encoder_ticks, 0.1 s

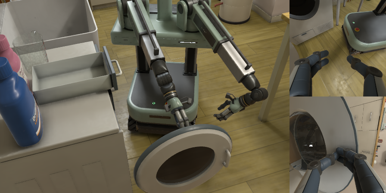R joints -24 78 150 15 -18 -16, 742 165 641, 76 43 -49, 43 24 87, 0, tips 0 -4 145, 12 4 146, -12 3 146. L joints 36 68 181 27 -102 -52, 460 339 480, -16 -66 -73, -97 23 0, 45, tips 0 32 145, 12 -31 147, -12 -31 147. Torso joints 372. Camera 1557 167 1596, -72 -15 -68, -15 99 -5
1770,2934,150,2213,1843,1864,0,0,-4,145,12,4,146,-12,3,146,2461,2824,181,2352,884,1454,45,0,32,145,12,-31,147,-12,-31,147,372

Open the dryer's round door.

1765,2943,190,2163,1838,1921,0,0,-2,144,12,2,145,-12,2,145,2461,2824,181,2353,884,1454,45,0,32,145,12,-31,147,-12,-31,147,372
